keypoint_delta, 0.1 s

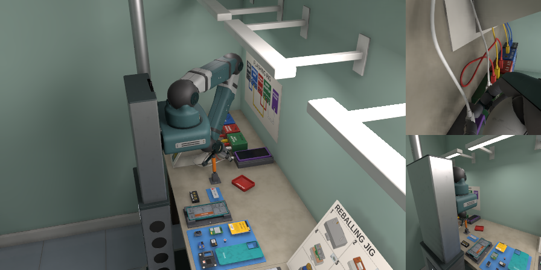R 109 1062 1520, 71 70 7, -19 8 98, 2, tips 17 35 106, 18 58 108, 6 46 61. Base. Camera 1095, -1 52 85, 100 3 0

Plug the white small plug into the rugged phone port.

R500502501499500504500499495t501511494i502490495m500500501 B500500500
